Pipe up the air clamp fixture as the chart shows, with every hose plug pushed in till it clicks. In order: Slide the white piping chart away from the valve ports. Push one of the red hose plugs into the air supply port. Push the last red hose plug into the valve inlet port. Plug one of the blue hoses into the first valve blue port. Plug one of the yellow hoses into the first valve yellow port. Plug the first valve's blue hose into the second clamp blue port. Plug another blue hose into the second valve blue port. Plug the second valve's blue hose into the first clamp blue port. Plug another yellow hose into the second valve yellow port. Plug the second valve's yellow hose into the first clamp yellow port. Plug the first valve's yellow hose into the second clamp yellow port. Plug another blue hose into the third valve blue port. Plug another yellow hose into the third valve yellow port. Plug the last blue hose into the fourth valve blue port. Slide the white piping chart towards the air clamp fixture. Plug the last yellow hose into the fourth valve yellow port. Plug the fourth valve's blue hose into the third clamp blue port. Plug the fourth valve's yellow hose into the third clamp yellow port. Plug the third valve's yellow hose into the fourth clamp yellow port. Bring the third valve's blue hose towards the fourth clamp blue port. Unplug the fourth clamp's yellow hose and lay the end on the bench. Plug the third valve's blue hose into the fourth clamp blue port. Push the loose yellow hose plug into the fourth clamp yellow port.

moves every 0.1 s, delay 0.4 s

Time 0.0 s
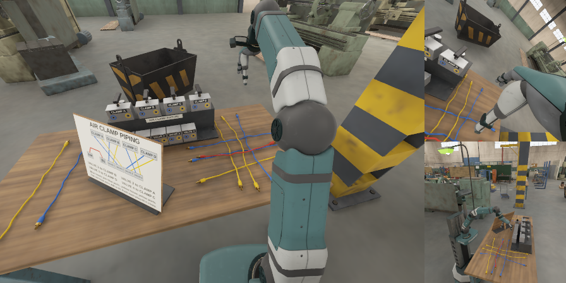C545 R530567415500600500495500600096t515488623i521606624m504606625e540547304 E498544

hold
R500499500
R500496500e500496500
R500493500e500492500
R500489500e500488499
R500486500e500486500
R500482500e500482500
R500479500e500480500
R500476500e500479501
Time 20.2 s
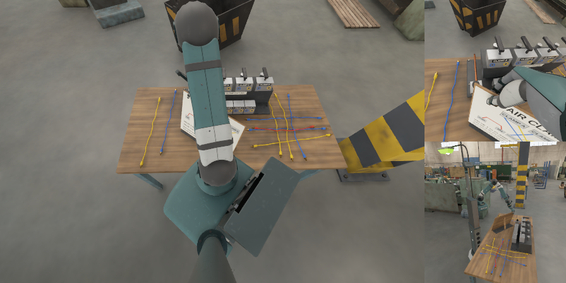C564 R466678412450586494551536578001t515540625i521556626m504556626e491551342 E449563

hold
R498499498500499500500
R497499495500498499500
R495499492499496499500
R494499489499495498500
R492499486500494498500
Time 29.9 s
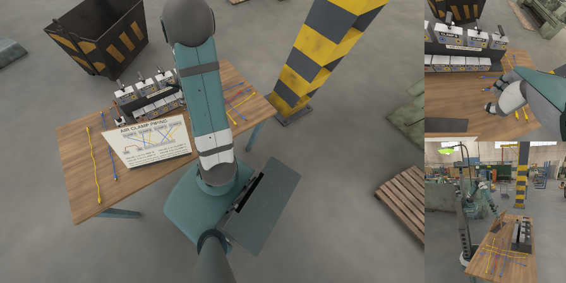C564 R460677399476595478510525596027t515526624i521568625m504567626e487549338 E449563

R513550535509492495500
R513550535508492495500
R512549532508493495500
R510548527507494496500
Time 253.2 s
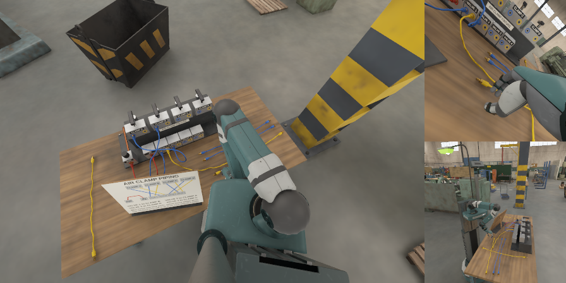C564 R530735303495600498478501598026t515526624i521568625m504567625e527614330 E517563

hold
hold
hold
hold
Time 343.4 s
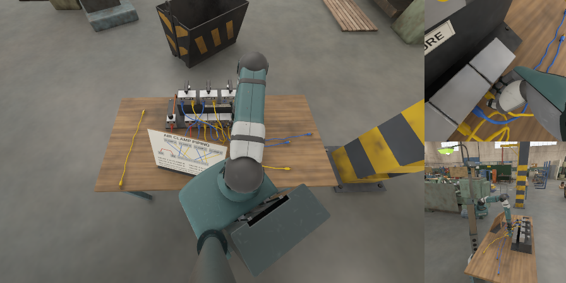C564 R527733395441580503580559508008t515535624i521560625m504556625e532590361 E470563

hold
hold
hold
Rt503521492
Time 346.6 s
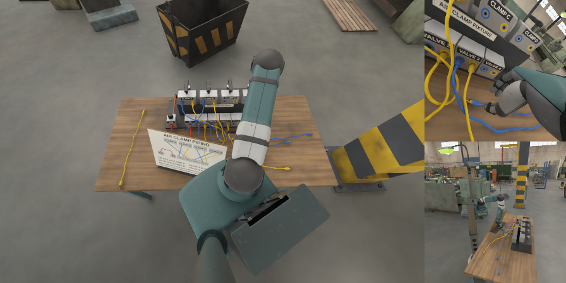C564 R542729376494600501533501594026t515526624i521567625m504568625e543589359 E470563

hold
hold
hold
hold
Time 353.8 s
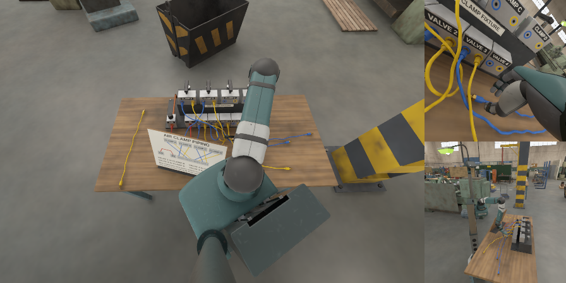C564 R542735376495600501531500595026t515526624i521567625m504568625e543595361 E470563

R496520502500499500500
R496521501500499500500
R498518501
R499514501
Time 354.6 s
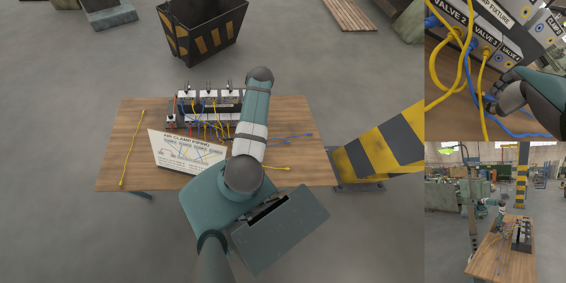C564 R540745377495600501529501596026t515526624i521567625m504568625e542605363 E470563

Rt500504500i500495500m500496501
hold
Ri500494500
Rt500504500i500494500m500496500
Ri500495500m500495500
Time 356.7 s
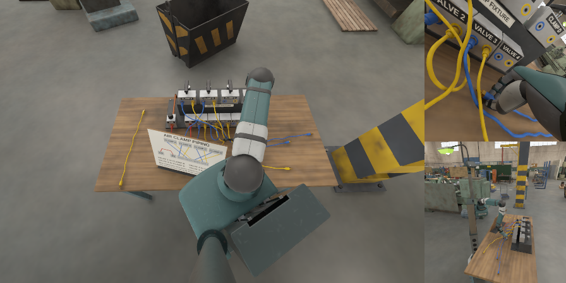C564 R542743376495600501531500595008t516533624i521557625m505556625e543604362 E470563

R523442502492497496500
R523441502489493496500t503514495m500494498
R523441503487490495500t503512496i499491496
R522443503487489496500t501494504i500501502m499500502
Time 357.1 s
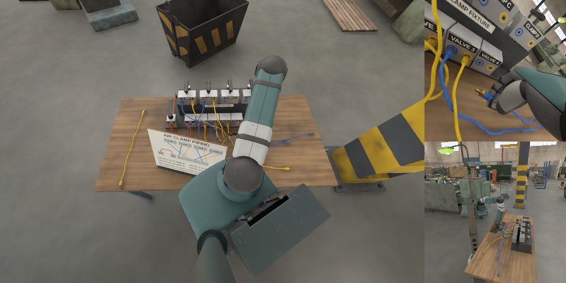C564 R551725377497600499535502594000t515541621i521552623m505553624e548584356 E470563

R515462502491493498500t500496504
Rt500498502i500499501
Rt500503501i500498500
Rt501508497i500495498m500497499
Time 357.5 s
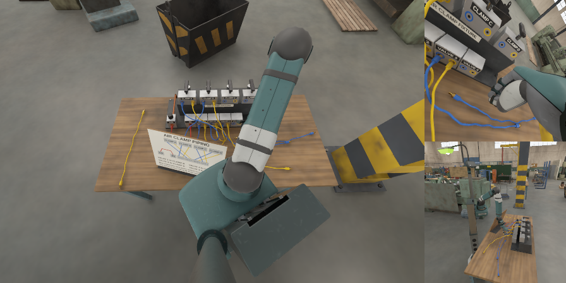C564 R560701378504598483524516596000t515543622i521552624m505550624e547558341 E470563

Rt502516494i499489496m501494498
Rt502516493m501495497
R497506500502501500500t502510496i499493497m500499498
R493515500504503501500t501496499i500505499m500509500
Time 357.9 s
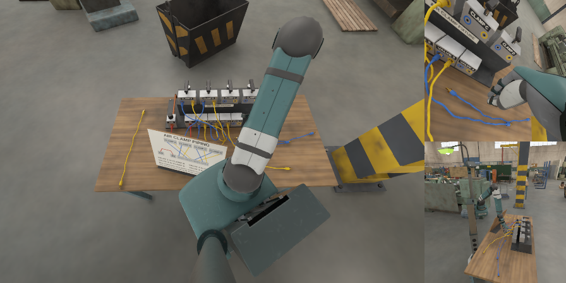C564 R561698378505598480522519596000t515541624i521552625m504550625e547555338 E470563

R487528500506506502500t500484501i501514500m500514501
R482540499509508503500t500481501i501517501m500517502
R480548499511508504500t500485501i500514501m500512501
R480551500512508504500m500507500
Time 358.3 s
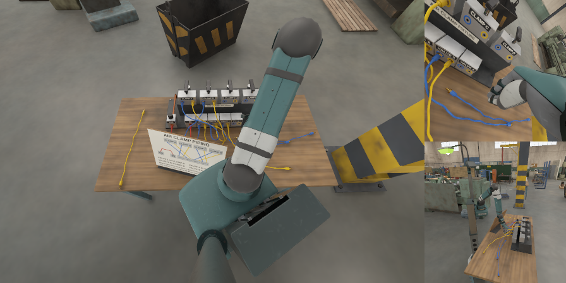C564 R560700378504598482524516596000t515543623i521552625m504551624e547558340 E470563

R484549500509506503500i499502500
R489543499506503502500t500500501
R494533499503502501500
R497523500t500501500
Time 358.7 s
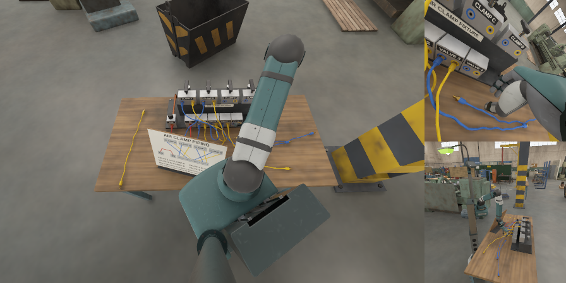C564 R552721378497600498535504593028t515525624i522569626m504568625e548577353 E470563

R499513500501500500500
hold
hold
hold
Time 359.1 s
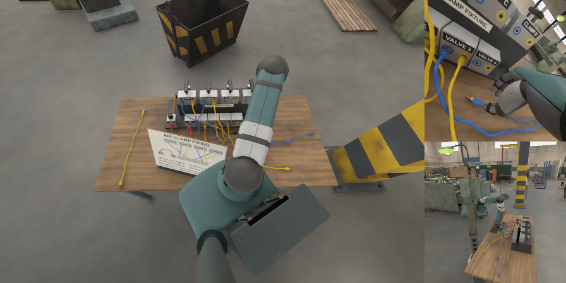C564 R550733378495600501537501593028t515525625i521569626m504568625e548593359 E470563

R498507501
R496514501500499500500
R495519501
R495521501500499500500
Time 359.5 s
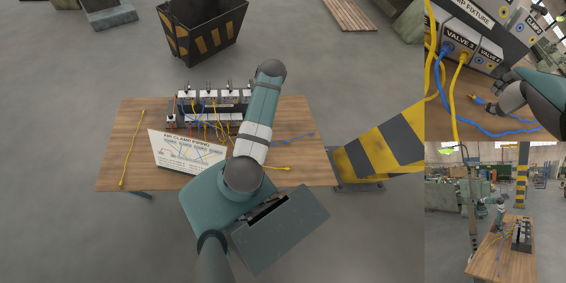C564 R549734378495600502537500593028t515526624i521569626m504568625e548594359 E470563

R497519500500499500500
R499514500
R500507500
R500503499
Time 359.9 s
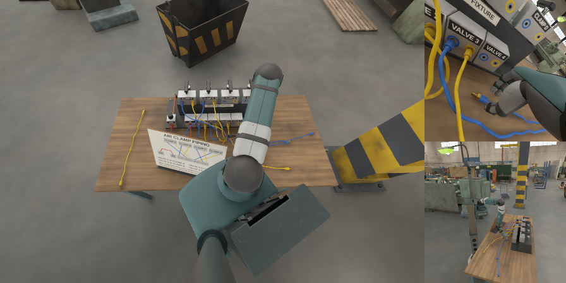C564 R548742378495600502536500593028t515526624i521569626m504568625e547602361 E470563

hold
hold
Rt500504501i500494500m500496501
hold
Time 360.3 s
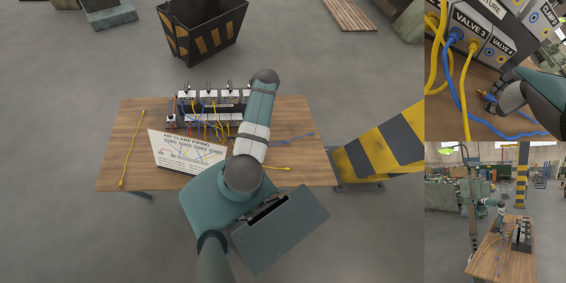C564 R548745379495600502535500594028t515526624i521569626m504568625e547605361 E470563

Rt500505500i500494499m500496500
Rt500507500i500494500m500495500
Rt500508499i500495500m500495500
Ri500495500m500495500
Rt500509499i500494500m500495500
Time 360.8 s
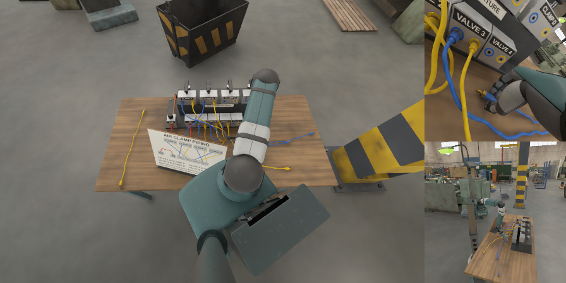C564 R548745379495600502535500594022t515528625i521563626m504565625e547605362 E470563

R500502500t500502499i500499500m500495500
Rm500495500
Rt501509498i499493498m500498499
Rt501519495i499488496m500496498
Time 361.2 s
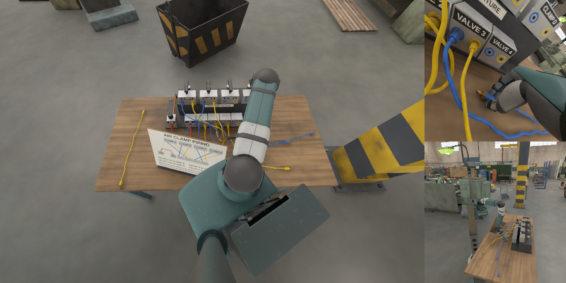C564 R547745379495600501535501594013t515531625i521559626m504559625e547605362 E470563

Rt502527491i499483494m500494497
R500497500t502527490i499482493
R500489500t503527490m500493497
R501476500i498482492
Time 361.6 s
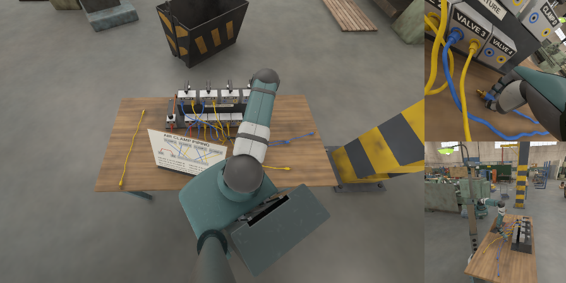C564 R547745379495600502535500594010t515532625i521557626m504557625e547605362 E470563

R503463500499499499500
R506452500497498499500i498481492m501492496
R509443500495497498500
R513437500493496497500
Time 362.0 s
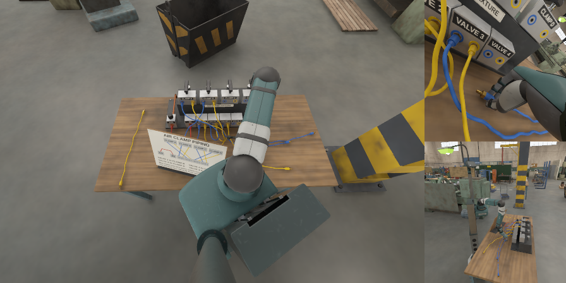C564 R548738378495600501535500594009t515533625i521557626m504557625e547600361 E470563

R516435500491495497500
R518435500490494497500
R520436501489493497500
R523436501489493498500
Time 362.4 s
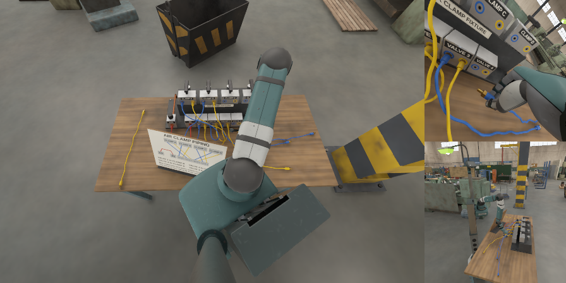C564 R551718378498600495532505595008t515533625i518558626m504556625e546575352 E470563

R525436500489494498500
R527437500490495499500
R529438500490496500500
R531439499491497500500
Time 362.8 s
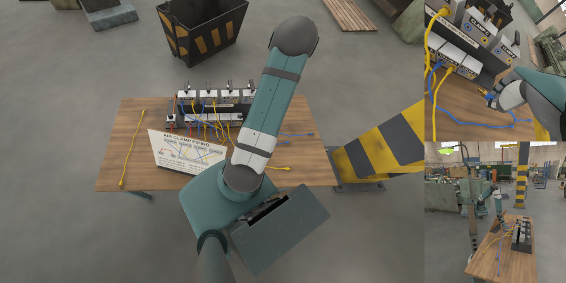C564 R559691378504598481524517596008t515533625i518558626m504556625e544551334 E470563

R534439499492498501500
R536440499492499501500
R537441499492500502500
R538442499493501502500
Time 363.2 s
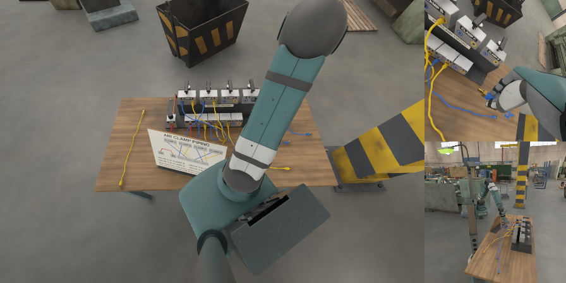C564 R570665378506595469518529594008t515533625i518558626m504556625e541538316 E470563

R538441499493501502500
R538442498493500503500
R537443498494500503500
R535447499495500503500
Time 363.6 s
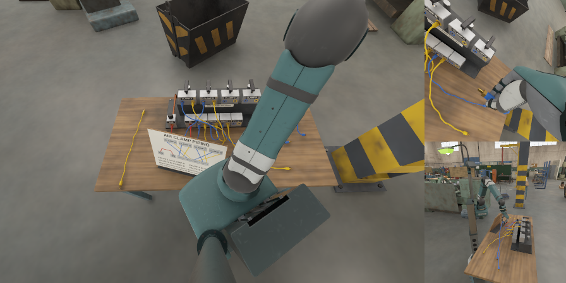C564 R584641377504591460517539590008t515533625i518558626m504556625e540535308 E470563

R532453499495500503500
R527459498496499502500
R522467498497499502500
R517475499497500502500
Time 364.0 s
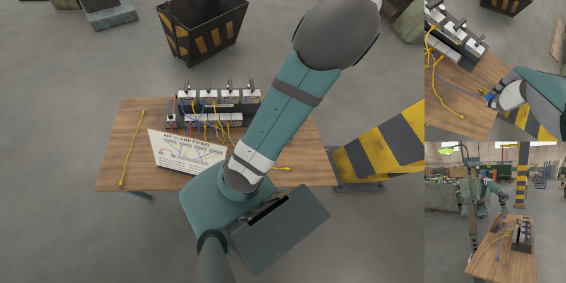C564 R598617377501588452516547587008t515533625i518558626m504556625e544536308 E470563

R513481499
R508488499
hold
hold
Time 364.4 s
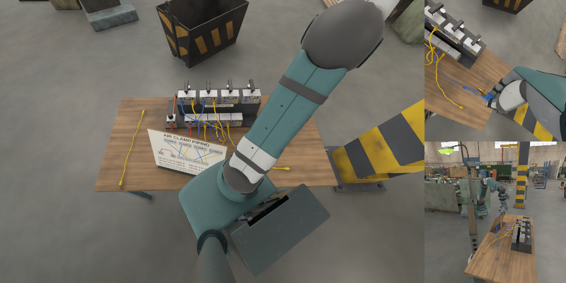C564 R608603376499585448514552584008t515533625i518558626m504556625e550539312 E470563

hold
hold
hold
R500500500
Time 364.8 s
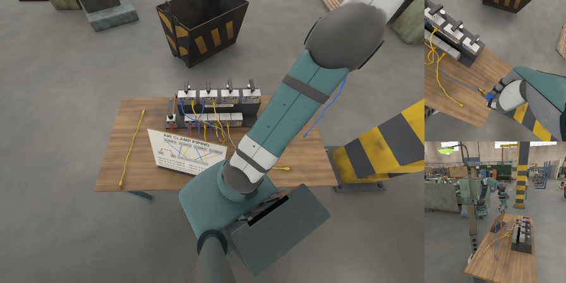C564 R610599376498585447514553584008t515533625i518558626m504556625e551540313 E470563

hold
hold
hold
hold
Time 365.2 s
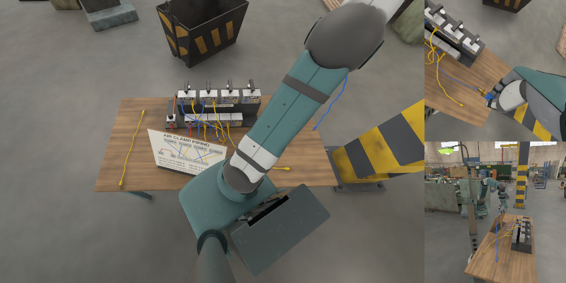C564 R610600376498585447514553584008t515533625i518558626m504556625e551540312 E470563

hold
R506498492499504501500
R514498482498510503500
R524498469497518504500
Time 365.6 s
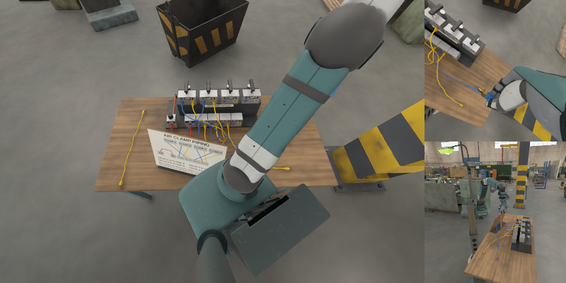C564 R610600376498585447514553584008t515533625i518558626m504556625e551540313 E470563

R529502461496524505500
R523518464496522505500
R512536475497517503500
R493549493
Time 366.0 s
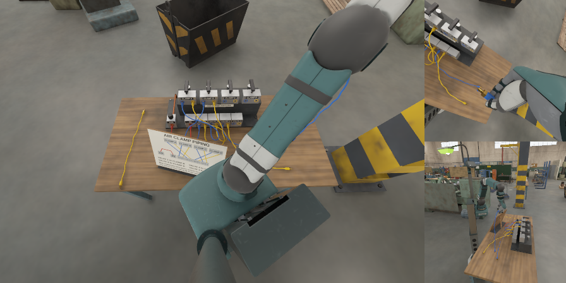C564 R615599369488583446524556580008t515533625i518558626m504556625e554540311 E470563

R478553508500501500500
R468554516500497500500
R466552517500497500500
R465552515
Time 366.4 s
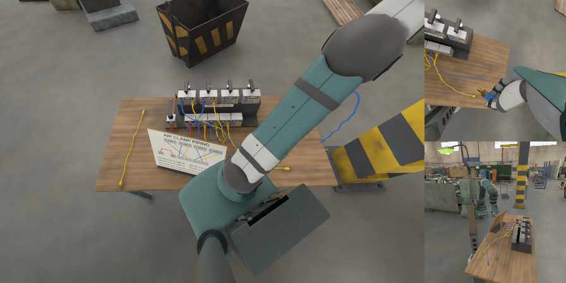C564 R619612359470580448539560569008t515533625i518558626m504556625e558541309 E470563

R464552513
R463551510501502499500
R462550508501504499500
R461550506500506500500
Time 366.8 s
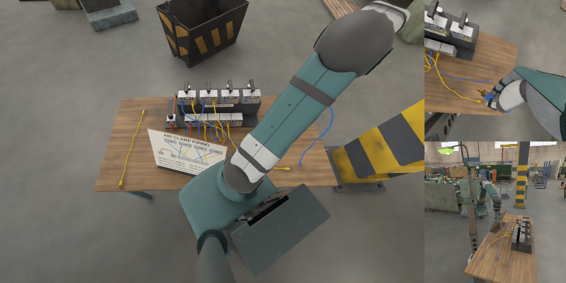C564 R604637366472579446537561570008t515533625i518558626m504556625e555542313 E470563

R461550505500508500500
R461550503501508499500
R460550502501509499500
R460549502500509500500
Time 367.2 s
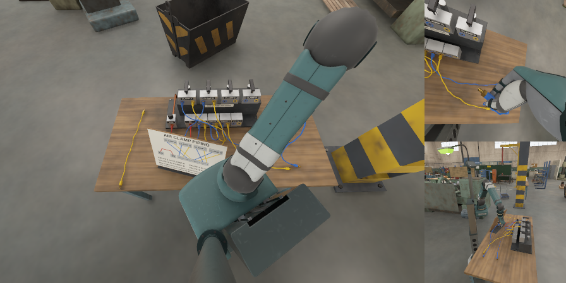C564 R590655369469580448540561569008t515533625i518558626m504555625e553544319 E470563

R461550504500510500500
R462551505500513500500
R464551506500517500500
R467552508499523500500
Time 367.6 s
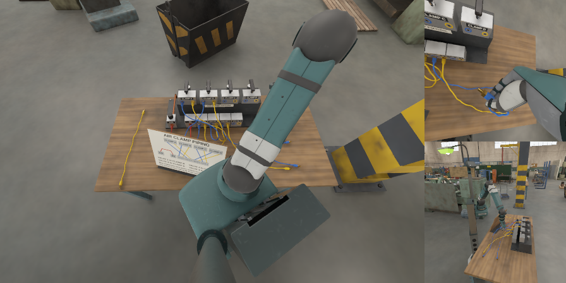C564 R573676370463580452549560563008t515533625i518558626m504555625e552548327 E470563

R469552510499528500500
R473550512499531500500
R476548512499533499500
R478546512498534499500
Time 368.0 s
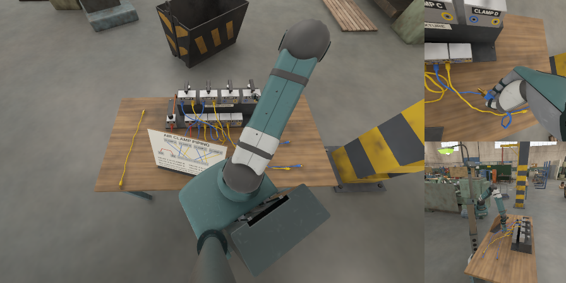C564 R557698373452579462562561548008t515533625i518558626m504555625e550560341 E470563

R479543513498531499500
R481537517500523499500
R484530519501515499500
R489521517502508499500
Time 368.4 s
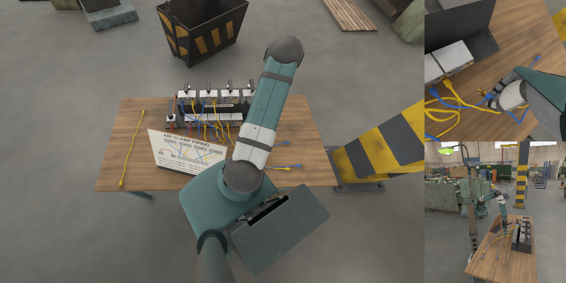C564 R545721379439578488578562509008t515533625i518558626m504555625e547576353 E470563

R493514513
R496506507
R499502503501500500500
hold
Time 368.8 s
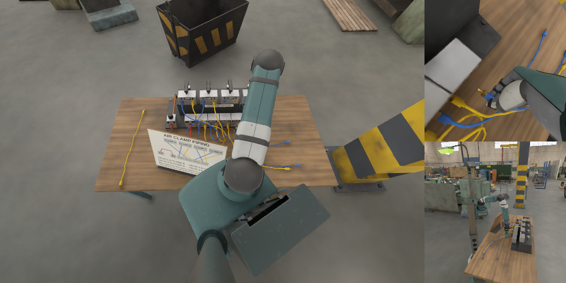C564 R539732386439579499579561494008t515533625i518558626m504555625e542588359 E470563

hold
hold
hold
hold
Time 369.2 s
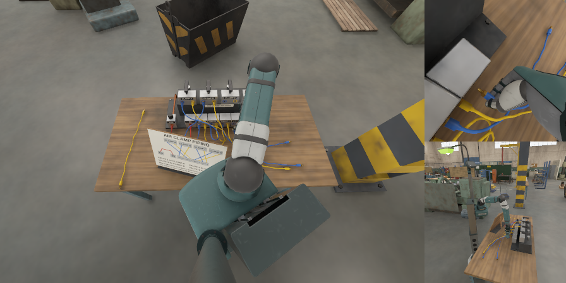C564 R538734388439580501579561495008t515533625i518558626m504555625e541590360 E470563

hold
hold
hold
R499500505505499499500
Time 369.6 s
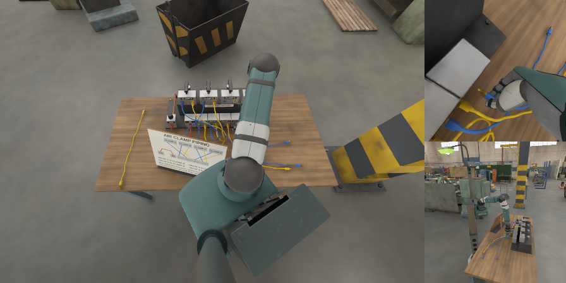C564 R538734388439580501579561495008t515533625i518558626m504555625e541590360 E470563

R499499510508498498500
R499499511507498498500
R499500509
R500501508
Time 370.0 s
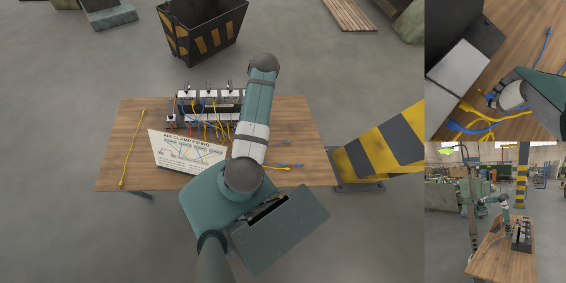C564 R538734389440580502580560497008t515533625i518558626m504555625e541590360 E470563

R500500507
R500499504
R500499503500500500500
hold
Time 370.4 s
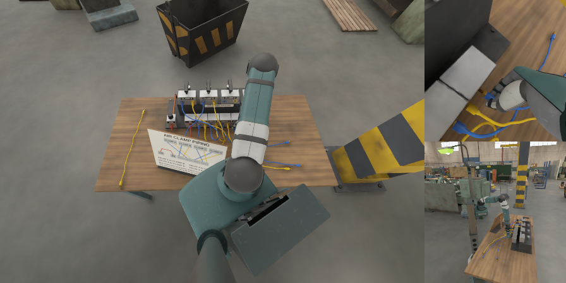C564 R538734393441580506581559502008t515533625i518558626m504555625e540590360 E470563

R500500502
hold
R500500504
R500500507
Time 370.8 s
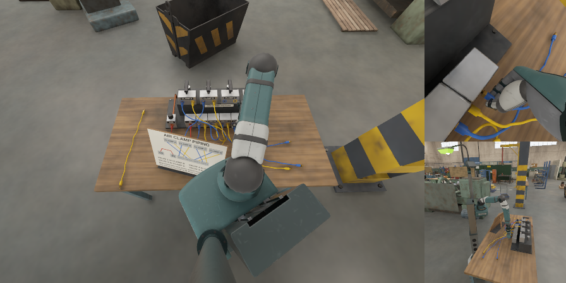C564 R538734394441580506581559501008t515533625i518558626m504555625e540590361 E470563

R500499508
R499498509
R499499509
R499498511
R500498512
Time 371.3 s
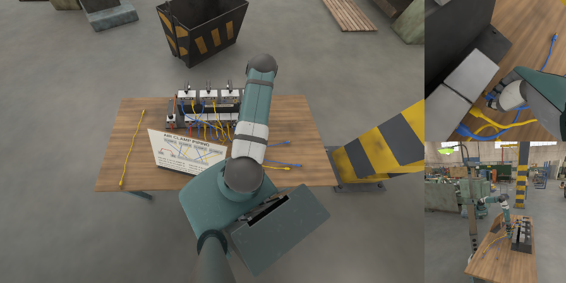C564 R538734395441580506581559501008t514533625i518558626m504556625e539591361 E470563

R500498513
R499498513
hold
hold
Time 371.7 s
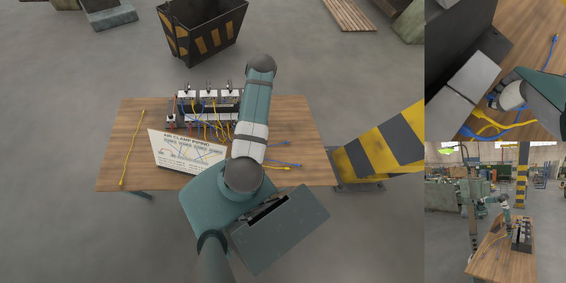C564 R537733396441580505580560501008t513534625i517558626m504556625e539591362 E470563

R500498506
R500499502501500500500
R500500499500500500500
R500500497
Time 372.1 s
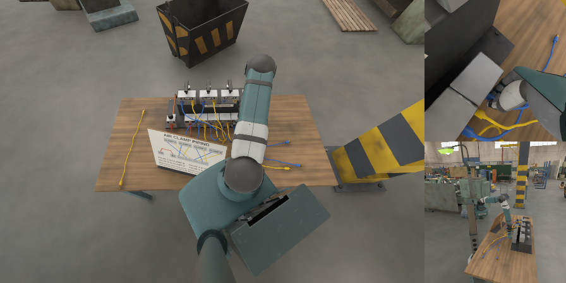C564 R537733397440580505580560501008t513534625i517559626m504557625e539592362 E470563

R500500497
hold
hold
Rt502523491i502482493m500495498
